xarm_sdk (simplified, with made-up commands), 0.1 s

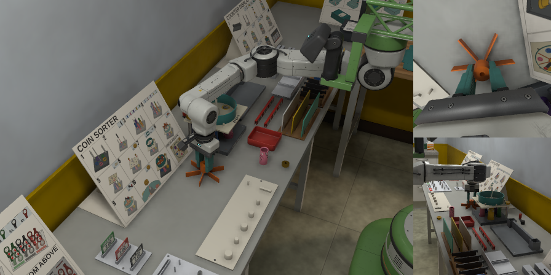R 776 383 38, 0 0 -100, 96 -27 0, 30. Base. Camera 228 1434 1098, 36 -70 -62, -89 -45 -1
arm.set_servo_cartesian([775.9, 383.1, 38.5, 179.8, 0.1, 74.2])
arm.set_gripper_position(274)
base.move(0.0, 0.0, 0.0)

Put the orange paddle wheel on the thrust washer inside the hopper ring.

arm.set_servo_cartesian([776.1, 383.2, 52.5, 179.8, 0.0, 74.2])
arm.set_gripper_position(186)
base.move(0.0, -0.2, 0.0)
